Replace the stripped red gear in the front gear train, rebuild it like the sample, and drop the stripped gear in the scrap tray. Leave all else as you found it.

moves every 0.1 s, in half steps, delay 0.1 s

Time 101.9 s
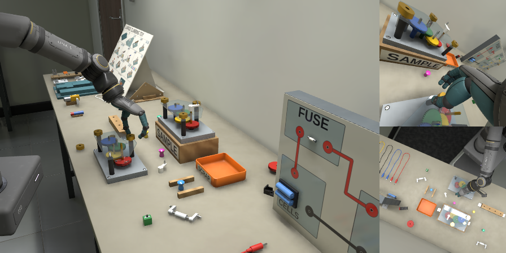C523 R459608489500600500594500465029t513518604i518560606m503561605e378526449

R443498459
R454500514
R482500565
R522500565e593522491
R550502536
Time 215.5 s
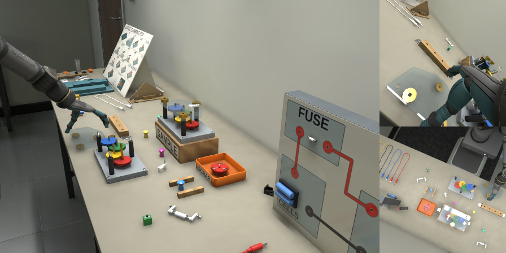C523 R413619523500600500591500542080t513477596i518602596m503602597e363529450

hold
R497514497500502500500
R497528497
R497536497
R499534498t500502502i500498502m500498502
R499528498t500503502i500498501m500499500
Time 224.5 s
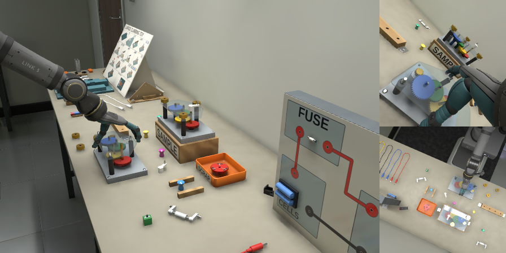C523 R445614485496600504591502541080t513478596i518602596m503602598e366526436

R497454503500502500500t500504503i500496503m500495504
R492442509500508500500t500511507i500490507m500489507
R478446527499518498500t500512507i500489507m500488507
R461462555497530500500i500488506m500487504
R446482581496538498500t500509503i500486504m500487502
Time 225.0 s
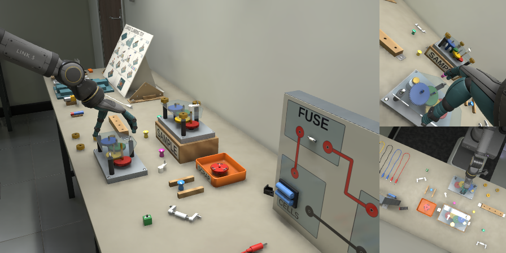C523 R444604487496600504593502536080t513487602i518593602m504592604e362525434

R436500597497540497500t500512502i500489502m500489500
R433514603497540497500t500511501i500492501m500488500
R432526601497540497500t500506500i500491500m500488500
R433538600497540497500t500505500i500488500m500488500
R435548596497540497500t500509500i500489500m500489500
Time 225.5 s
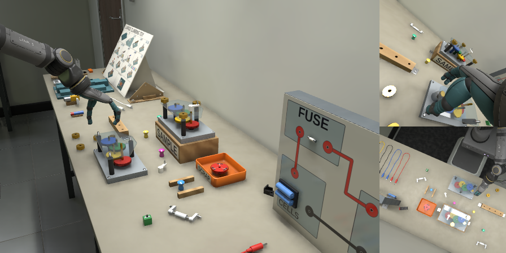C523 R431605508498600502600502508062t513500605i518576605m504573605e362526443

R443554584499536498500t500512500i500489500m500495500
R454556566499532498500t500511500i500495500m500496500
R470550542499524498500t500499500i500499500m500499500
R483540523500516500500t500503500i500496500m500496500
R494526508500508500500t500501500i500498500m500499500
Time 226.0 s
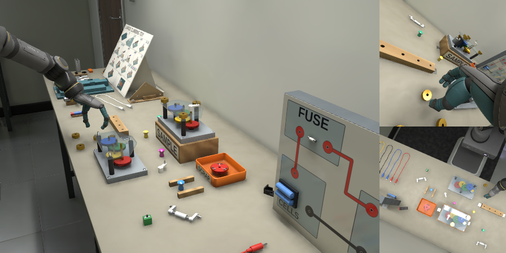C523 R421616523500600500599500485042t513510605i518566605m504565605e365534459

R497514500t500504500
Rt500502500i500499500m499500500
Rt500507499i500496499m500498499
Rt500502500i500499500m500499500
Ri500502500m500501500
R500508497t500499500
R500522497i500502500m500501500
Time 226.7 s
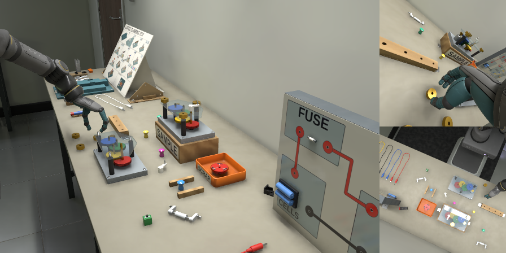C523 R420618524500600500598500482034t513515605i518562605m503563605e365536462

R500534497
R497536497
R497532497t500502500i500499500
R499524496t500507500i500496500m500498500
R500518497t500502500i500499500m500500501
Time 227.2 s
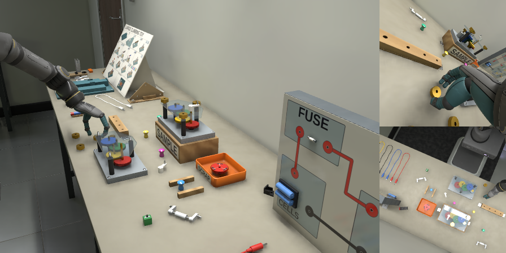C523 R420624524500600500598500482036t513515604i518564605m503564605e366537464

Rt500506499i500496499m500498500
Rt500498500i500501500
hold
Rt500503500i500497500m500495500
Rt500504500i500496500
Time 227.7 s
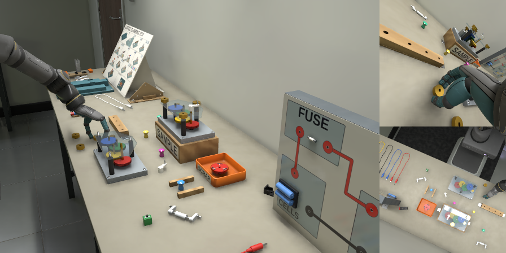C523 R421626524500600500598500483031t513518604i518562605m503562605e366538465

Ri500495500m500495500
Rt500504500i500496500m500495500
Ri500496500m500495500
Rt500499500i500501500m500495500
Ri500501500m500495500
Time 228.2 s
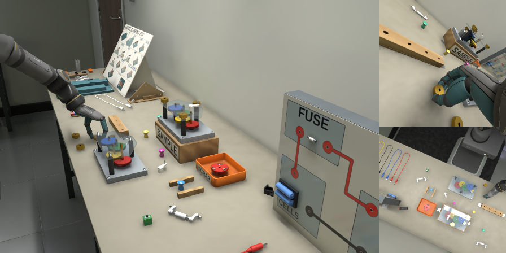C523 R421626524500600500598500482020t513523605i518556605m503554605e366538465

Rt500505499i500497499m500499499
Rt501511498i500493499m500499499
Rt500510498i500494499m500500499
R500488497t500507498i500496499
R499466496t500507498i499495499m500498499
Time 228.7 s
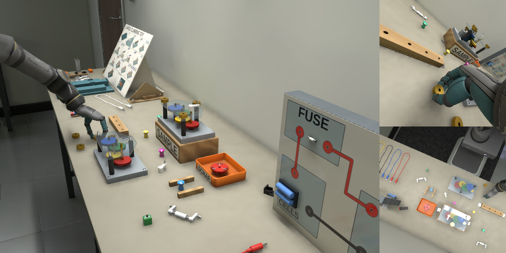C523 R420626524500600500598500483018t513524604i518556605m503554605e366538465

R509438487500504500500t501508498i499494498m500497499
R526414469500506500500t501509498
R549406447500508500500t501510498i500493498m500496499
R566414427500510500500
R580432412500510500500t501511497i500492498
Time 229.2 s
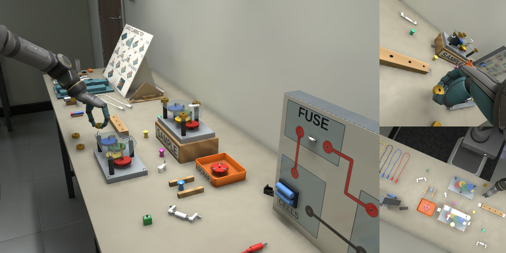C523 R426611519500600500598500479018t513524604i518555605m503553605e365534459

R588450403500512500500t501513497i499491498
R594466398500512500500t501513496
R595480396500512500500
R591492400500512500500m501496498
R580502412500510500500
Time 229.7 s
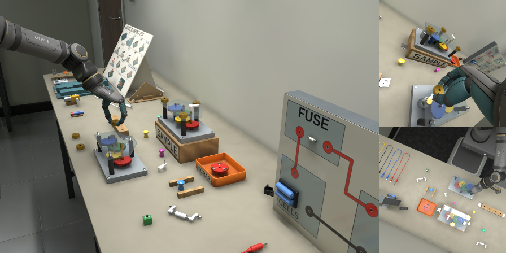C523 R444602498499600500596501471017t513524604i517556605m503553605e367530449

R562510431500510497500
R542514453
R522514473
R508510488500502500500
hold
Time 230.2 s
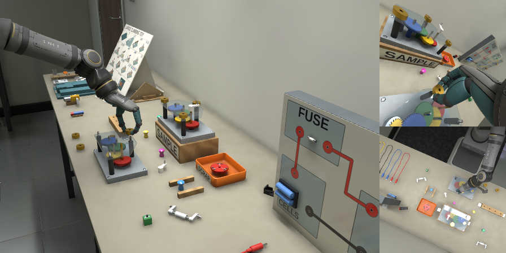C523 R455604487500600500594500466017t513524604i517556605m504553605e371530448

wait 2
Rt502514496i500490497
R496504498502500499500t502515495i500489496m500495498
R496508498
R497512497
R499516496
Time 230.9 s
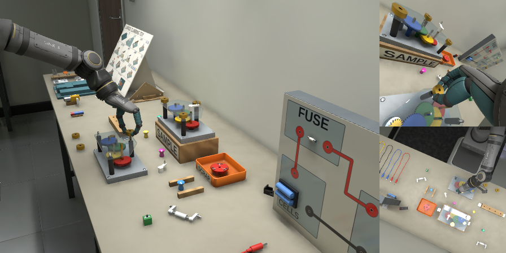C523 R455605487500600500594500466017t513524604i518555605m504553605e371530448

R500518497t501512497i500492498m500497499
R499514498t500504499i500497499m500499499
Rt500499500i500501500m500501500
Rt500499500i500501500m500501500
Rt500498500i500502500m500502500
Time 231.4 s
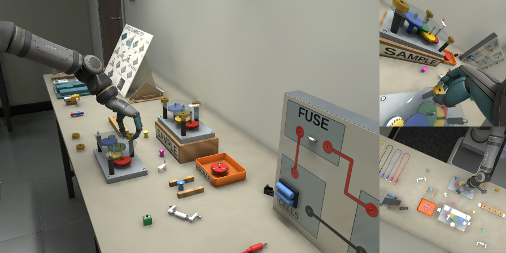C523 R455608487500600500594500466019t512523604i518556605m503554605e372531448

Rt500498500i500502500m500502500
Rt500496500i500504500m500504500
hold
Ri500501500m500504500
hold
R502500499
R519498510
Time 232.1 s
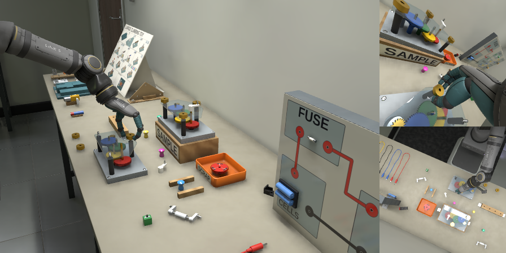C523 R455608487500600501594500466029t512519604i518560605m503560605e372531448

R531498524498500501500
R509498532
R474500525
R450500485
R453500443
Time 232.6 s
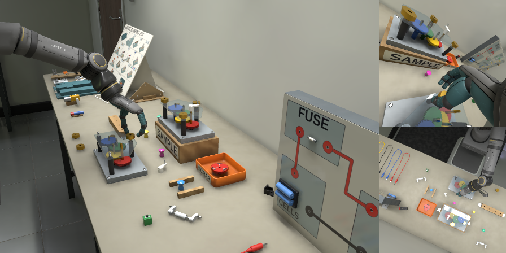C523 R456607492500600500594500466029t512518604i518560605m503561605e374533451

R491502426
R525502444i499498500m500493499
R547502499m500498499
R544504551m500499500
R506504569
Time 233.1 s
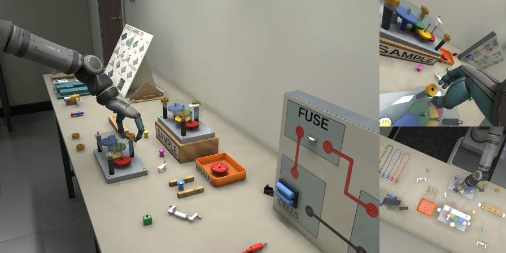C523 R457607484500600500594500466031t510517604i518560605m504560605e371530447

R469502553t506504500m500501500
R449502493t505505500
R453500443t501501500
R493502424
R527502442m499493499
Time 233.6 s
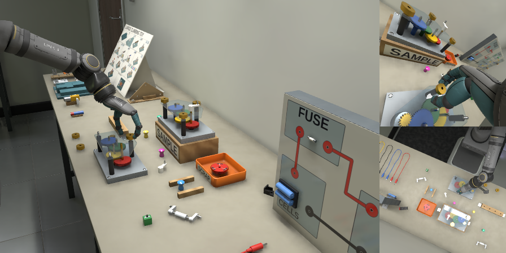C523 R453607487500600500594500466034t513518604i519565606m504565606e371531449

R547502499i499495499
R543502550m500499500
R505502567
R469500553t506505500i500501500
R451502495t505506500
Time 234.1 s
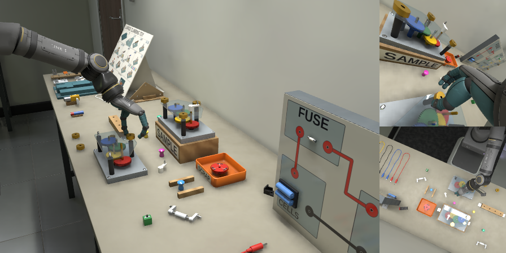C523 R458608490499600500594500466032t511515605i518560605m503560605e374533451

R454500444t501502500
R491502426
R525502444i500498500m499494499
R547502499i499495500
R543502550i500498500
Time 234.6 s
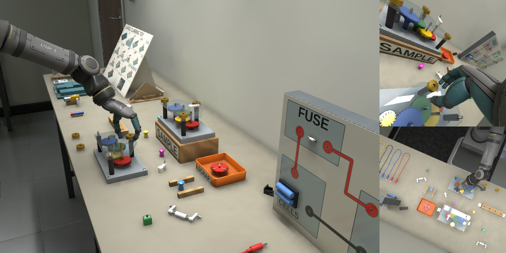C523 R455607482500600500594500466030t513519604i518561605m503561605e370530447

R505502567
R469502553t506504500
R451502495t505506500
R454500444t502502500
R491502426
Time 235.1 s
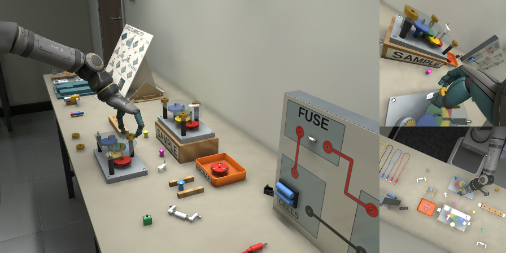C523 R454607490500600500594500466032t513518605i518560605m504566606e372532451

R524502442t499499500m500494499
R547502499
R544502551
R506502569
R469500553t506505500m500501500
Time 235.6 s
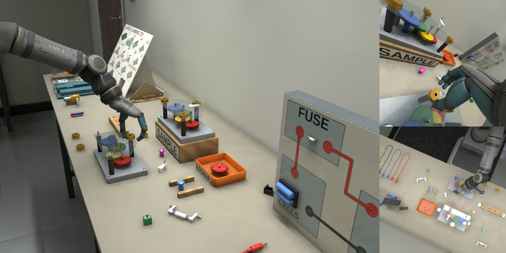C523 R458608487499600500594500466035t507512605i518560605m503560605e373532449

R448502495t505506500
R453500443t502502500
R491502426
R527502442m499493499
R547502499
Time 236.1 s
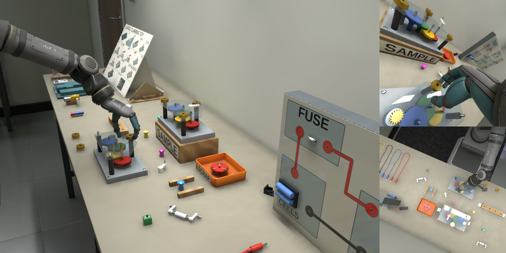C523 R454607483500600500594500466030t513518605i518561606m503561605e370530447

R544502551m500499500
R505502567t499500500
R469502553502500499500t506505500
R449502493
R453500443t501502500
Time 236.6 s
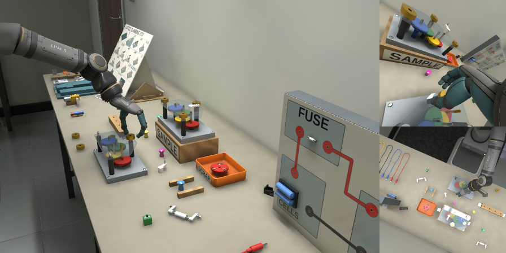C523 R456608492500600500594500466030t512517605i518560605m503560605e373533452

R491502426
R525502444m500494499
R547502502
R544502551
R505502567
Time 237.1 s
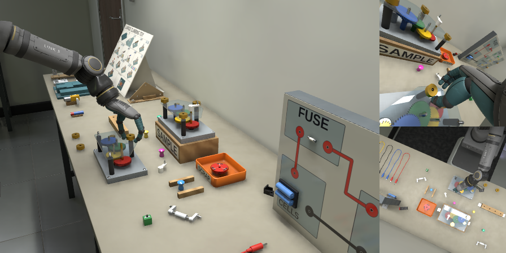C523 R457608484500600500594500466031t510517605i518560605m504560605e371530448

R469502553t506504500
R449502493t505505499m500501500
R453500443t501501500
R491500426
R525502444m499493498
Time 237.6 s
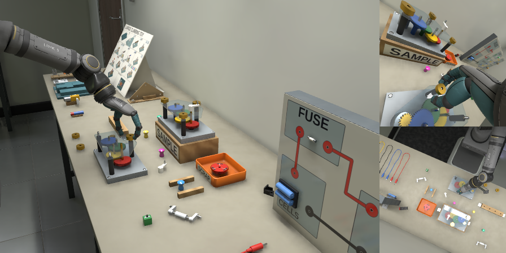C523 R453608487500600500594500466034t513518604i519565606m504564606e370531449

R547502499m499497499
R546502550m500499500
R506502569
R469502553
R448502495t504506499
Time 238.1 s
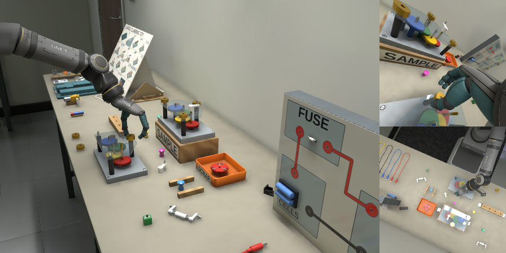C523 R458608490500600500594500466033t511515605i518560605m504560605e374533452

R453500443t501502500
R491500426
R523502435m499493498
R534502463
Rm500499500
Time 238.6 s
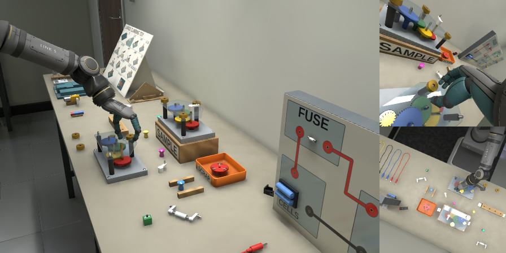C523 R455608482500600500594500466030t513518605i518561605m504560605e369530447

R508502493m500501501
hold
hold
R513500534
R521500567
R497502576
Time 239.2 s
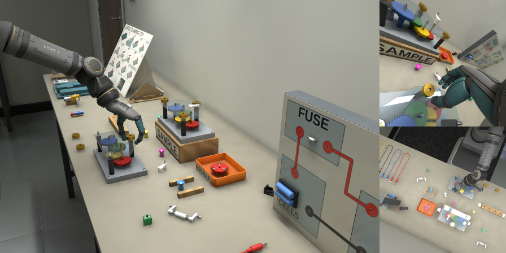C523 R457608482500600500594500465030t513518605i518560605m504561606e371531448

R467502557502496499500t508503500
R449502496500484500500t507507499m500500499
R453500443500468500500t502502499
R491500426500456500500
R523502441500452500500t499499500m499493499
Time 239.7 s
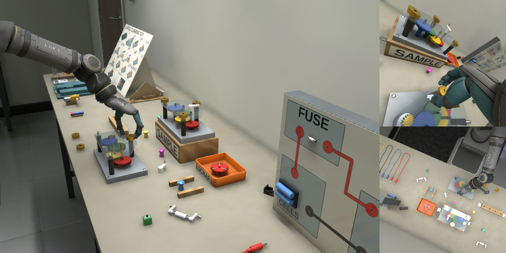C523 R453608489500600500596500473032t514519604i518561606m504567606e370530448

R528504484500452500500
R514506522500454500500m500499500
R498504534500466500500
R494502521
hold
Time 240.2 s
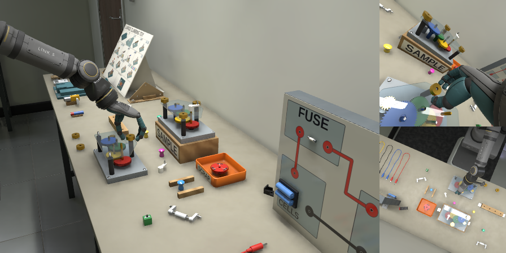C523 R455608486500600500600500506030t513518604i518560605m503560605e370528443

Rt500502500i500497500m500497500
Rt500504500i500495500m500495500
Ri500495500
Rt500504500i500495500m500495500
Rt500504500i500499500m500495500
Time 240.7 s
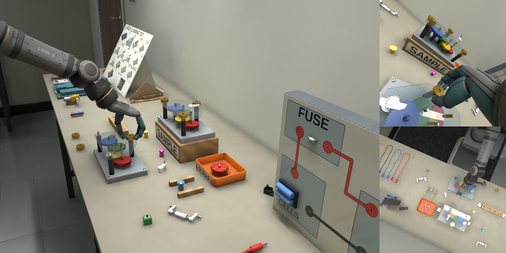C523 R455608487500600500600500509023t513521604i518557606m503556605e370528443

Rm500495500
Rt500501500i500497499m500500499
Rt500506498i499492498m500499499
Rt501512497i499489497m500497498
Rt501516495i499487496m500495498
R499500498500506500500
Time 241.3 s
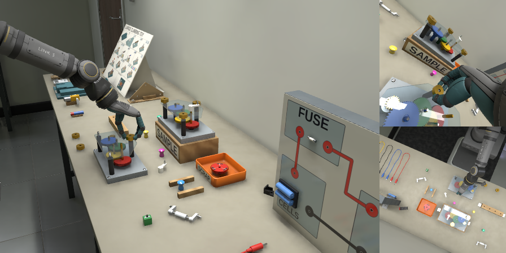C523 R455608487500600500600500508018t513523604i517555605m503553605e370528443

R499502498500536500500m500495498
R499502498500572500500
R499500498500598500500
R500500497500610500500
R499500496500612500500
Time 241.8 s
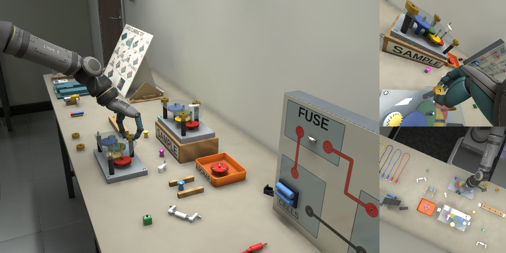C523 R455608487499600500592501462017t510524604i518554605m503553605e372532451

R497500497499606498500t506515496
R497500497499576498500
hold
hold
Rt508515496
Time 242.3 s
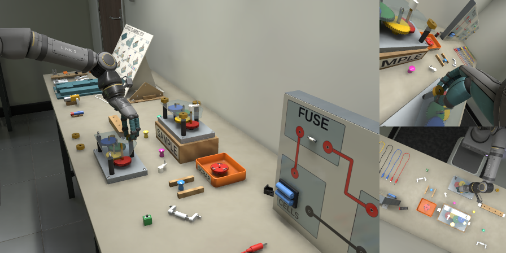C523 R455608487500600500563500422017t509524604i518554605m503553605e376539460

hold
Rt507512497i499492498m501497499
Rt502504499i500497499m500499499
Rt500499500i500501500m500501500
Ri500501500
Rt500498500i500502500m500502500
Rt500498500i500502500m500503500
Rt501494500i500506500m500507500
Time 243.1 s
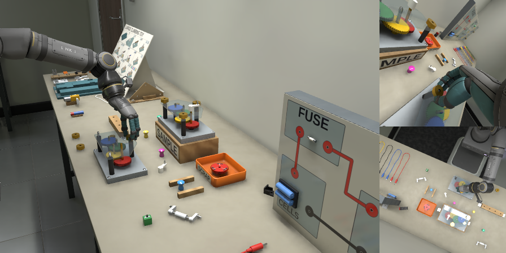C523 R455608487500600500563500422021t508522604i518556605m503555605e376539460

Rt503493501i500507500m500508501
hold
Rt503497500i499503500
Rt502499500
hold
R499498498
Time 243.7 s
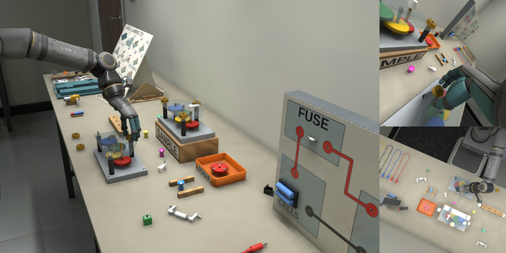C523 R455608487500600500563500422036t512515604i518563605m503563606e376539460

R499482498
R494464500
R479454513502490499500
R458456528500478500500
R430470550500468500500
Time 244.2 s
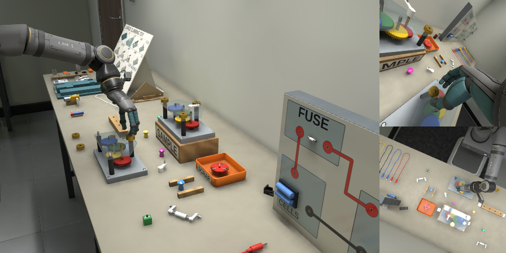C523 R454603488500600500565500424036t512515605i517563605m503563606e375538459

R407486564500464500500
R395502575500464500500
R391510579500464500500
R391518579500464500500
R391524579501466502500
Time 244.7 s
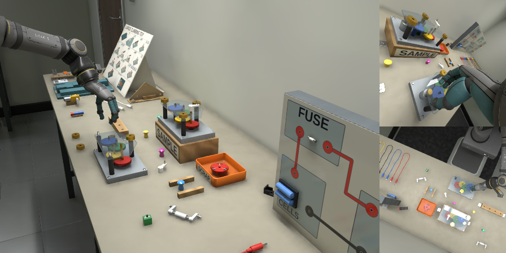C523 R434601503500600500582499443036t512515605i517563605m503563606e366532456

R392530577501466502500
R392536577501466502500
R394544576500466500500
R400550571500466500500
R415556560500468500500
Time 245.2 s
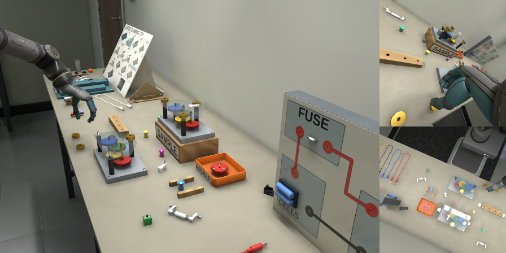C523 R412608520500600500594500465036t512515605i517563605m503563606e359532458

R434556546501472502500
R458550528501480502500
R478538514501486502500
R490522504
hold
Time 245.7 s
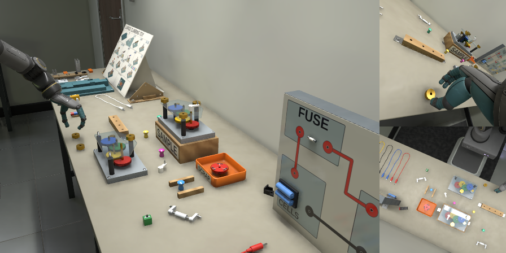C523 R401618528500600500598500482036t512515605i517563605m503563606e357535463

hold
hold
R500514497
R500528497
R500538497
R500536497t500501500i500499500m500499500
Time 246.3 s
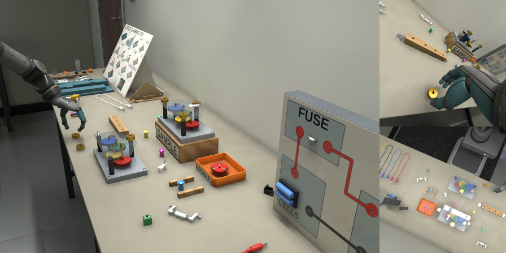C523 R401621528500600500598500482036t512515605i517563605m503563606e357536464

R500526497t501505499i500497499m500498499
R500520497t500502500i500498500m500499500
Rt500505500i500497500m500498500
Rt500499500i500500501m501500500
R499502498t500499500
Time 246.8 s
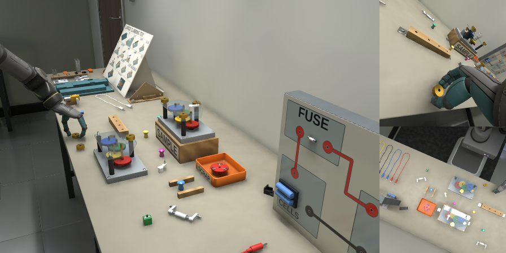C523 R401626528500600500598500482031t513518604i517561605m503562605e357537466

Rt500502500i500497500m500497500
Rt500504500i500493499m500495500
hold
Rt500504500i500495500m500495500
Rt500504500i500496500m500495500
Rt500499500i500501500m500495500
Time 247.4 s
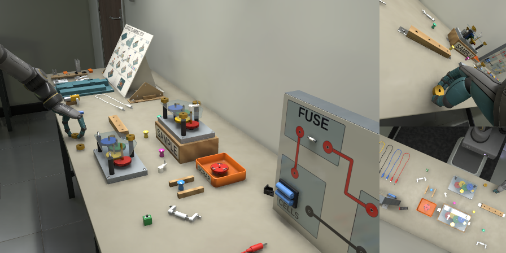C523 R401626528500600500598500482022t513521604i517555605m504556605e357537466

Rm500495500
Rt500502500i500498500m500500499
Rt501509498i500494499m500499499
Rt501513497i500492498m500499499
R500498497t501510498i500494498
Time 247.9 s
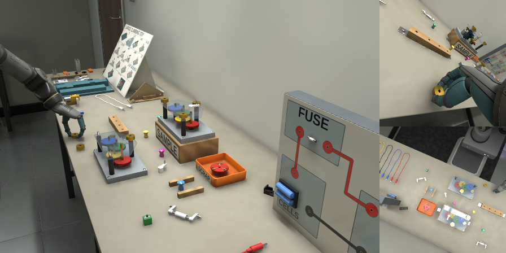C523 R401626528500600500598500482020t513521605i517555606m504553605e357537466

R500480497i500493498m500497499
R503458495
R513428484500504500500
R525410468500506500500t501509498
R544408446500510500500
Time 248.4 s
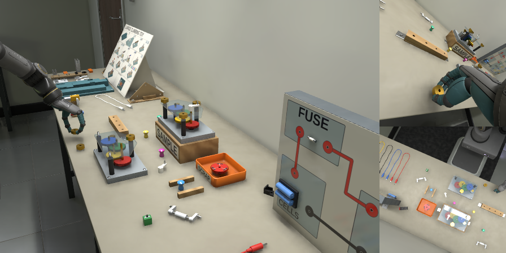C523 R402620528500600500598500482018t513522604i518554605m503553605e357535463

R559420428500510500500t501510497
R571440414500512500500t501512497i499492498
R581456407500512500500t501513497i499491498m500497499
R584472404499512498500i499490497
R584484404499512498500m500496499
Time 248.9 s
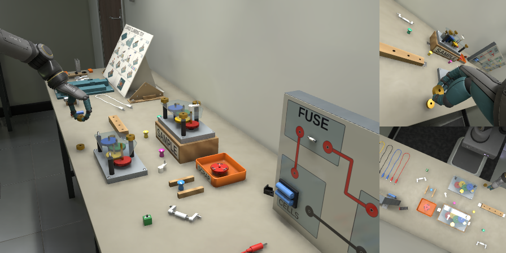C523 R416604512499600501596501474018t513523604i518554606m503553605e358527449

R571496414499512498500
R560506429500510500500t501513496
R539512450500508500500
R524514469500506500500
R510512484
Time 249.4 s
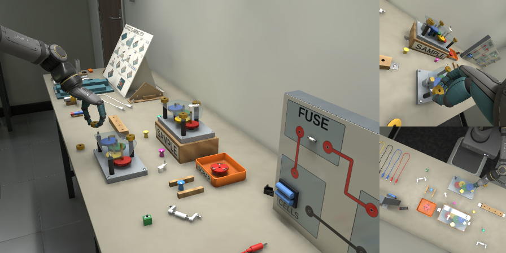C523 R428603497500600500594500467017t512523604i517554605m503552605e359526445

hold
hold
hold
hold
R500502500t502515495i500489496
R500504500499500498500t502516495m501496498
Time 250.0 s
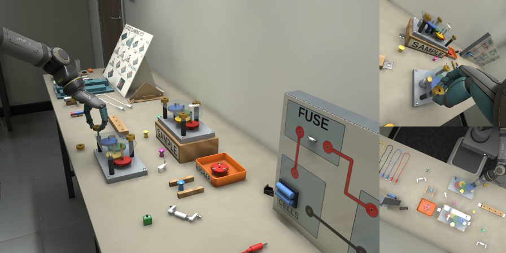C523 R430604495500600500594500466017t512523604i517554605m503552605e360526445

R502508499
R500514497
R500516497
R499518498t501512497i499491498m500497499
R499512498t500504499i500497499m500499499
